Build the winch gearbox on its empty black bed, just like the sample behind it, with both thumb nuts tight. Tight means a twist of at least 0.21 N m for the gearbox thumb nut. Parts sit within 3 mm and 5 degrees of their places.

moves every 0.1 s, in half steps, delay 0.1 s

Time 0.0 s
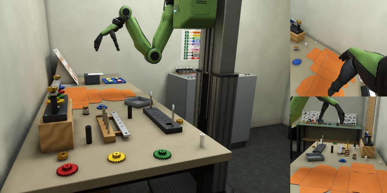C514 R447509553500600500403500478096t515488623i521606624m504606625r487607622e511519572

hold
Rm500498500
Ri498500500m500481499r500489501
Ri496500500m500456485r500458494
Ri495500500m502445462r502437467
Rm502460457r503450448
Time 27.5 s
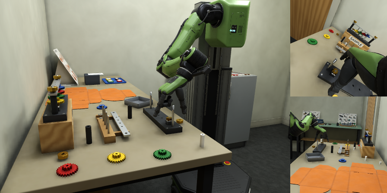C514 R523563437499600496406498467071t515488623i515605624m506543574r490540566e528530518

R499500503 B500500463
B500500447
R497500503500500500500 B500500440
B500500441
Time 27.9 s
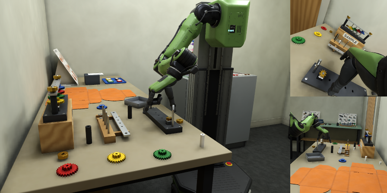C514 R511563446499600496403498476071t515488623i515605624m506543574r490540566e523530526

B500500452
B500500469
hold
R503498497
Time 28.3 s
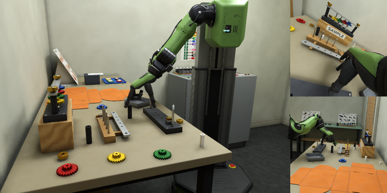C514 R494563462498600496401498490071t515488623i515605624m506543574r490540566e517530540

hold
hold
hold
R482494490500504500500t500504501i500499500
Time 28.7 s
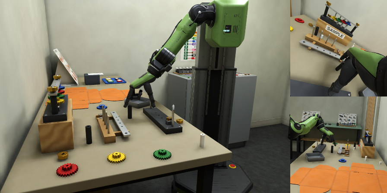C514 R494563462498600496401498490071t515488623i515605624m506543574r490540566e517530539

R462490475501508502500t500515502i500491502
R440484462501504504500t500516499i500488501
R429482455502496506500t500513496i500485496
R422478451502490506500t500509490i500488492
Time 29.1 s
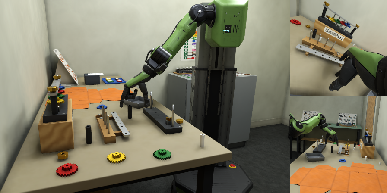C514 R487561457498600497400497493054t515501625i515597625m506543574r490540566e516528534

R420478452501484508500t501511484i501487483
R420478454501482508500t501510487i501489487
R425480456500482506500t501512492i501490492
R438482462499486504500t501510497i501490498
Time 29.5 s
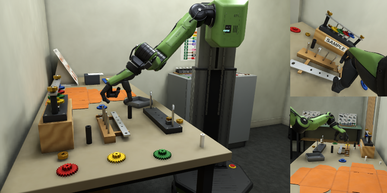C514 R470557447493600498402493483030t516515609i516578610m506543574r490540566e514521525

R452486472499490503500t501512499i501488500
R472490486i501490500
R490496497i501495500
Rt500503500i500497500
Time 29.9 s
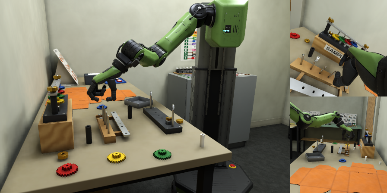C514 R460554441492600498403492476010t517528607i517565608m506543574r490540566e513516518

Rt500495500i501497499
Rt500498499i501494498m500500498r500500498
R500502500t500502500i500500499m500501500r500500501
R501518502500496500500t500502499i500499499r500500501
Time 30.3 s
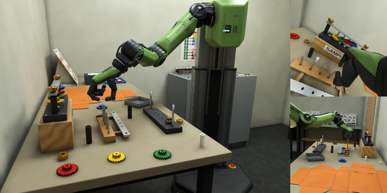C514 R460554441491600498403491476009t517528606i518560607m506543574r490540565e513516518

R501536502500494500500t500501500i499503501m500500501
R501544502500492500500t501501499i500500501
R500540500500492500500t501504499i501497499m500500498r500500498
R502524499t501507498i501493497m500500497r500500497
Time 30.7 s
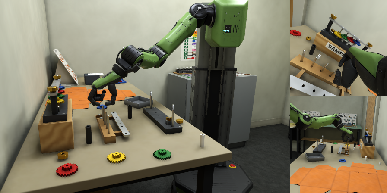C514 R460560441491600498404491472007t517530606i518561608m506544574r490540566e513518519

Rt500501501i500502500m500500501r500500501
R500500500i499504502r500500502
hold
Rt500502501i500497501
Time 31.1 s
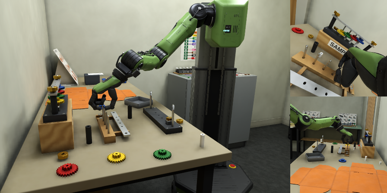C514 R460564441491600497405491470003t518534606i518560607m507543574r490540566e514519520

Rt500505500i501495500
Ri501495500
Ri501495500
Ri500495500
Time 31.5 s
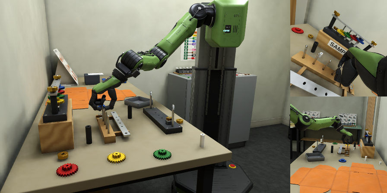C514 R460564441491600497405491470000t518537606i519557608m507544574r490541566e514519520

Rt500498499i500498499r500500499
Rt500501497i500497497m500500497r500500497
Rt501503497
Rt501506498i501496498m500500497r500500497
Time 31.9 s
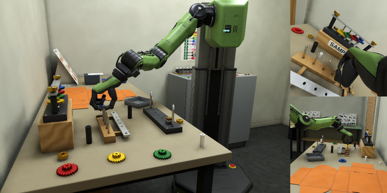C514 R460563441491600497405491470000t518536606i519554608m507544574r490541565e514519520

Rm500500497r500500497
Rm500500497
Rt500504498m500500497r500500497
Ri500495498m500500497
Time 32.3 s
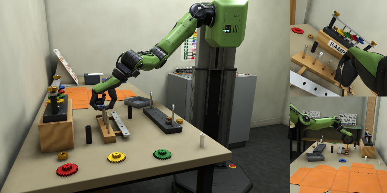C514 R460564441491600497405491470000t518537606i519554608m507544569r490541561e514519520

R500496500m500500497r500501497
R500478500500504500500
R504454501500508500500i501497498m500500497r500501498
R523440500500508500500t500502499i500498499m500501498r500501499
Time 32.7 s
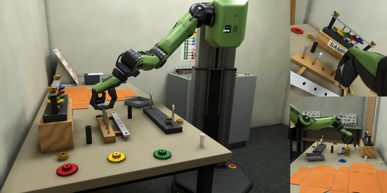C514 R460562441491600498405491471000t518537606i519553608m507544566r490541558e514518519

R549438502m500501500r500500501
R576458505500496500500m500500502r500500502
R593480506500486500500
R602498507502478499500t501503499i501497498
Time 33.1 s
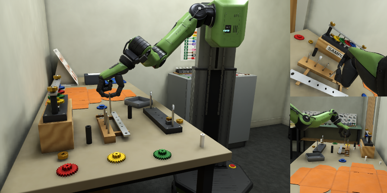C514 R469550441491600497404490474000t518537606i519554608m507544565r490542558e513519521

R604506506502474499500t501504499r500500499
R601512505501472497500t501504498i501496497m500501499
R594512503501470497500t500505498m500501498r500501498
R590514503499468498500r500501498
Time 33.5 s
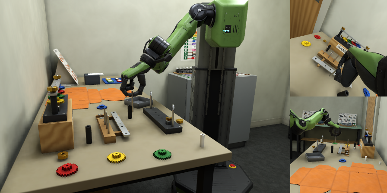C514 R490551443492600496410491457000t518537606i519554608m507544566r490542558e518526527

R584514503500468500500m500500498
R582516503502468499500
R579516502501470497500
R571514503499472498500
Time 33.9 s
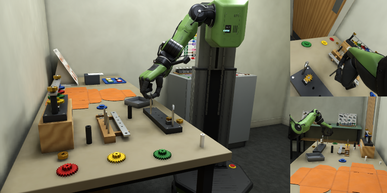C514 R507553444493600495422491438000t517537606i519554607m507545563r490543556e524533532

R558512503500476500500
R537508502500486500500
hold
hold
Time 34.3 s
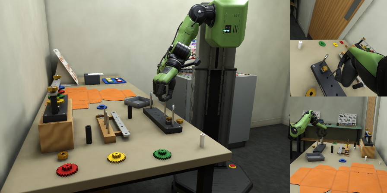C514 R519556444494600493434491426000t517537606i519554607m507545563r490543556e529537535

R501500497500500500500
R502502499
R503510501499500498500
R501522502501500497500
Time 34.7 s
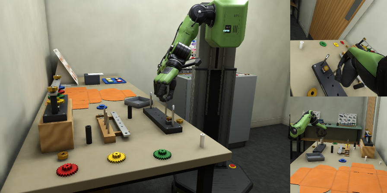C514 R519556444494600493434491426000t517537606i519554607m507545563r490543556e529537535

R501524502
R500522500500498500500
R500512500
hold
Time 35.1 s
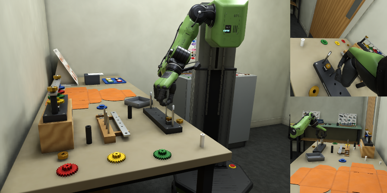C514 R519560444495600494434492425000t517537606i519554607m507545563r490543556e530538536

hold
R502500499
R502502499
R500512500500498500500
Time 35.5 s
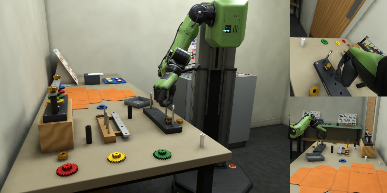C514 R519561444495600493434492425000t517537606i519554607m507545563r490543556e530538537

R500522500500496500500
R500518500
hold
hold
